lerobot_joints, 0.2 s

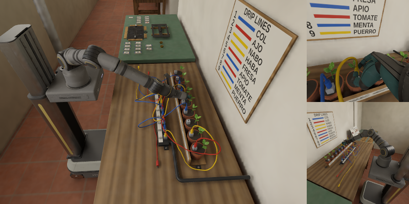R joints 44 63 34 69 38 11 -24, 692 -159 944, 42 56 -72, 81 -59 2, 3, tips 15 28 90, 15 49 92, 5 38 53. Torso joints 594. Base. Camera 477 -878 1613, 4 71 -70, 100 -5 0
{"j1.pos": 44.3, "j2.pos": 62.9, "j3.pos": 33.9, "j4.pos": 69.1, "j5.pos": 38.2, "j6.pos": 11.1, "j7.pos": -23.6, "grip.pos": 3, "thumb_x.pos": 14.6, "thumb_y.pos": 28.2, "thumb_z.pos": 90.3, "index_x.pos": 15.4, "index_y.pos": 49.3, "index_z.pos": 91.8, "middle_x.pos": 5.4, "middle_y.pos": 37.8, "middle_z.pos": 52.9, "t1.pos": 594.1, "forward.pos": 0.0, "left.pos": 0.0, "turn_left.pos": 0.0}

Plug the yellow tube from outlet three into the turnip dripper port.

{"j1.pos": 44.6, "j2.pos": 63.2, "j3.pos": 34.3, "j4.pos": 69.2, "j5.pos": 38.2, "j6.pos": 10.6, "j7.pos": -24.0, "grip.pos": 0, "thumb_x.pos": 15.4, "thumb_y.pos": 32.8, "thumb_z.pos": 87.8, "index_x.pos": 16.3, "index_y.pos": 43.8, "index_z.pos": 88.4, "middle_x.pos": 5.4, "middle_y.pos": 37.1, "middle_z.pos": 53.4, "t1.pos": 594.1, "forward.pos": 0.0, "left.pos": 0.1, "turn_left.pos": 0.0}
